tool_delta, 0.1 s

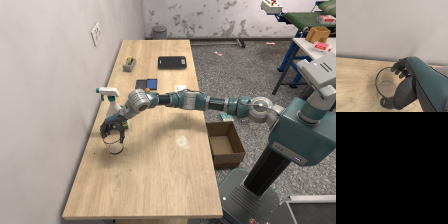R -243 675 499, -13 91 -39, -94 1 33, 70, tips 15 6 125, 21 91 125, 4 91 125, -12 85 122, -27 88 110. Camera 799, 0 72 70, 100 0 0

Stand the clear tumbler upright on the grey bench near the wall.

R513545512488500523485t502530497i500482499m500491499r500500500
